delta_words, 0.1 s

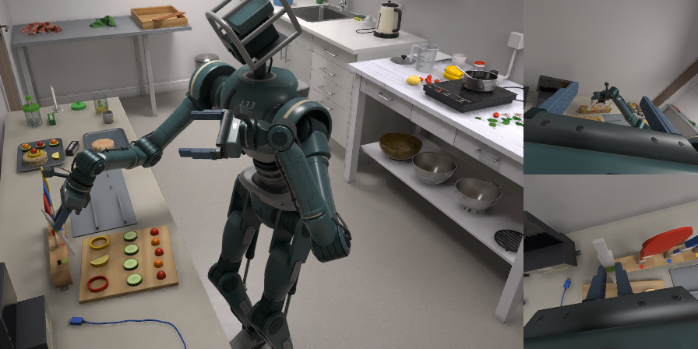R -574 808 1076, -53 82 -22, -39 0 92, 17. L -159 473 971, -99 7 16, 13 -32 94, 110. Base. Camera 1804, 0 51 86, 100 0 0

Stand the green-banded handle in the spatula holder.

R left 2 down 1 tipnear 1 tipleft 2 close 17 L right 0 B500500500
